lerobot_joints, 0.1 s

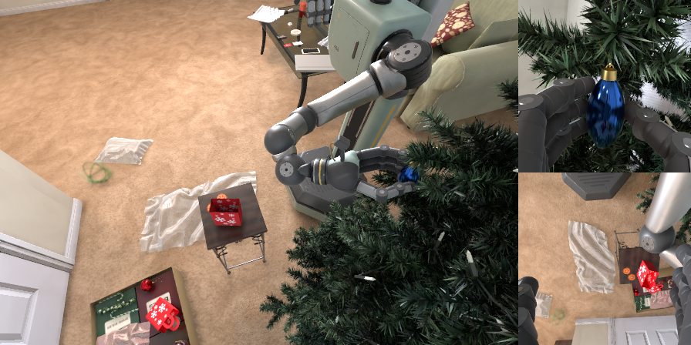R joints 170 -2 -112 85 -84 81 74, 334 45 1293, 0 0 -100, 0 100 0, 126, tips 0 -75 145, 23 74 147, 0 74 147, -23 74 147. L joints 57 -10 42 93 69 64 38, 343 574 1190, -79 54 29, 57 82 4, 32, tips 0 26 145, 23 -17 146, 0 -23 147, -23 -21 147. Torso joints 658. Camera 682 735 1578, -14 -55 -82, -95 30 -3
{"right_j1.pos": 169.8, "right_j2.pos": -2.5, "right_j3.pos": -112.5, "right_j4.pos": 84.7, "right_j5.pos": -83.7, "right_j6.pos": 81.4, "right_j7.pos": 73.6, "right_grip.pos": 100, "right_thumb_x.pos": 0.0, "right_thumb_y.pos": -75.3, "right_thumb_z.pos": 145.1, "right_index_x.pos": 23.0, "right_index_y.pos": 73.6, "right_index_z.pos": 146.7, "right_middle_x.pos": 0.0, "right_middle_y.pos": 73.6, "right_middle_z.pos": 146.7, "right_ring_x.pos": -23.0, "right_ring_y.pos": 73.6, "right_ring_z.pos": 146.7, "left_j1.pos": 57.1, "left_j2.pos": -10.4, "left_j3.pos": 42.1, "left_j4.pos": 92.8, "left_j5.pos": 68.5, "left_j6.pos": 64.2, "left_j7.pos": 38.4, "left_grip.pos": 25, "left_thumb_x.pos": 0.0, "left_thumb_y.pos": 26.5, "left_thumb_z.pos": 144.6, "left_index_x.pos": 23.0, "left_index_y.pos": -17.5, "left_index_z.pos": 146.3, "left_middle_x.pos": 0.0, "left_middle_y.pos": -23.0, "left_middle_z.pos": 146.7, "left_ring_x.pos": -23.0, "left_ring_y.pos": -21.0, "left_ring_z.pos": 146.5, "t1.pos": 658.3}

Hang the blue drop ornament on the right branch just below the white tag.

{"right_j1.pos": 169.8, "right_j2.pos": -2.5, "right_j3.pos": -112.5, "right_j4.pos": 84.7, "right_j5.pos": -83.7, "right_j6.pos": 81.4, "right_j7.pos": 73.6, "right_grip.pos": 100, "right_thumb_x.pos": 0.0, "right_thumb_y.pos": -75.3, "right_thumb_z.pos": 145.1, "right_index_x.pos": 23.0, "right_index_y.pos": 73.6, "right_index_z.pos": 146.8, "right_middle_x.pos": 0.0, "right_middle_y.pos": 73.6, "right_middle_z.pos": 146.8, "right_ring_x.pos": -23.0, "right_ring_y.pos": 73.6, "right_ring_z.pos": 146.8, "left_j1.pos": 56.8, "left_j2.pos": -10.0, "left_j3.pos": 42.1, "left_j4.pos": 94.3, "left_j5.pos": 68.4, "left_j6.pos": 62.3, "left_j7.pos": 37.5, "left_grip.pos": 14, "left_thumb_x.pos": 0.0, "left_thumb_y.pos": 17.0, "left_thumb_z.pos": 142.2, "left_index_x.pos": 23.0, "left_index_y.pos": -12.6, "left_index_z.pos": 145.0, "left_middle_x.pos": 0.0, "left_middle_y.pos": -17.8, "left_middle_z.pos": 145.4, "left_ring_x.pos": -23.0, "left_ring_y.pos": -15.9, "left_ring_z.pos": 145.4, "t1.pos": 658.3}
